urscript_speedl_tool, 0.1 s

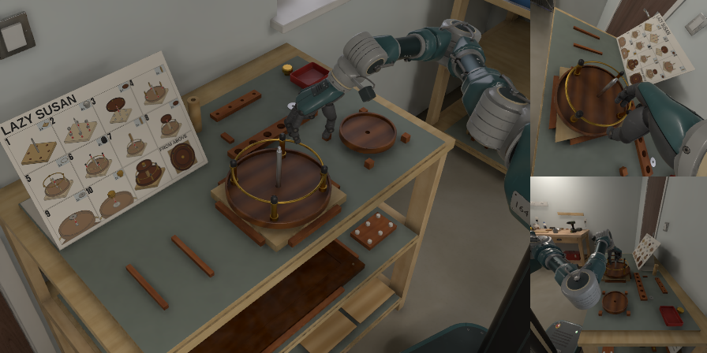R 105 888 1034, 0 100 0, -99 0 -14, 51, tips 15 16 124, 24 81 126, 6 81 125, -10 41 66, -22 40 59. Base. Camera 1066, 0 70 71, 100 0 0

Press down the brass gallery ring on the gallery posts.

speedl(in_tool([-0.081, 0.063, 0.017, -0.06, 0.04, 0.64]), a=5)
rq_move(170)
set_thumb([0.003, 0.020, 0.000])
set_index([0.000, -0.028, 0.000])
set_middle([0.000, -0.035, 0.000])
set_ring([0.000, 0.000, 0.000])
set_little([0.000, 0.000, 0.000])
set_base([0.000, 0.000, 0.00])
